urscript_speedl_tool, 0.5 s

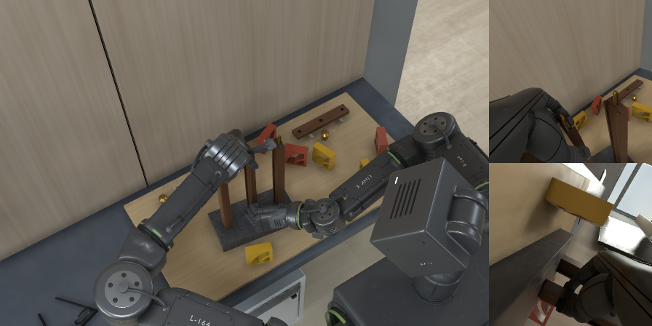R -47 1228 775, -55 34 76, -81 -1 -58, 0, tips 13 29 105, 18 40 104, 5 38 53, -9 36 47, -18 35 43. L -40 1024 773, 35 93 14, 35 1 -93, 21, tips 14 -16 105, 12 -62 105, 5 -37 53, -9 -36 47, -18 -35 43. Base. Camera 1304, -4 80 59, 100 5 0

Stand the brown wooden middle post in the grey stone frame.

speedl(in_tool([0.000, 0.000, 0.000, 0.00, 0.00, 0.00]), a=5) # right
rq_move(255) # right
set_thumb([0.000, 0.000, 0.000]) # right
set_index([0.000, 0.000, 0.000]) # right
set_middle([0.000, 0.000, 0.000]) # right
set_ring([0.000, 0.000, 0.000]) # right
set_little([0.000, 0.000, 0.000]) # right
speedl(in_tool([0.012, 0.001, -0.027, 0.09, -0.01, -0.16]), a=5) # left
rq_move(187) # left
set_thumb([0.000, 0.000, 0.000]) # left
set_index([0.000, 0.000, 0.000]) # left
set_middle([0.000, 0.000, 0.000]) # left
set_ring([0.000, 0.000, 0.000]) # left
set_little([0.000, 0.000, 0.000]) # left
set_base([0.000, 0.000, 0.000])
